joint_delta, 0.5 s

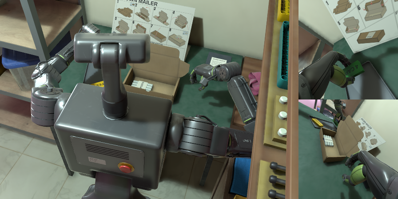R joints 34 51 -27 110 71 -66 -9, 491 -206 968, 10 12 -99, 70 69 16, 28, tips 15 25 124, 23 68 125, 7 68 126, -10 40 66, -22 39 59. L joints 58 33 -47 66 34 -69 36, 665 305 908, -1 1 -100, -97 -24 1, 36, tips 15 -19 124, 23 -70 125, 6 -70 125, -9 -40 59, -21 -40 53. Torso joints 448. Base. Camera -447 -188 1889, 65 14 -75, 23 -97 2

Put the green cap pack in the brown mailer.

R500501500501500500501500t500499500i500500500m500500500r500500500l500500500 L490515504544505479505485t501486497i499508498m500507498r499499498l500498497 B500500500
